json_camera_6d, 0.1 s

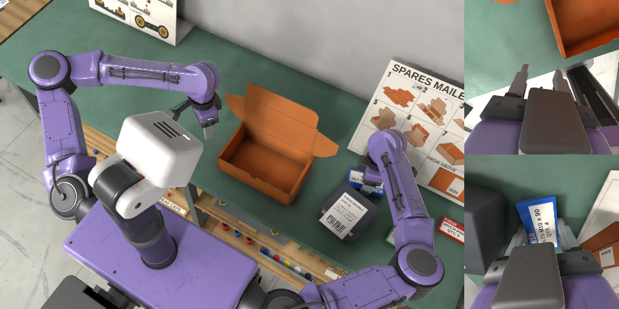R 396 80 1222, 3 50 87, 28 -84 47, 59. L -75 -78 1160, 0 47 88, 41 81 -43, 50. Base. Camera 1131, -3 -49 -87
{"right": {"position": [0.396, 0.080, 1.222], "rotation": [-0.958, -0.233, 0.166, 0.285, -0.835, 0.470], "gripper": 0.059}, "left": {"position": [-0.075, -0.078, 1.160], "rotation": [0.914, -0.359, 0.189, 0.406, 0.805, -0.432], "gripper": 0.050}, "base": [0.000, 0.000, 0.000]}

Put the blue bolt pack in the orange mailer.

{"right": {"position": [0.393, 0.055, 1.176], "rotation": [-0.953, -0.249, 0.171, 0.301, -0.835, 0.460], "gripper": 0.057}, "left": {"position": [-0.075, -0.079, 1.160], "rotation": [0.914, -0.359, 0.189, 0.406, 0.805, -0.432], "gripper": 0.050}, "base": [0.000, 0.000, 0.000]}
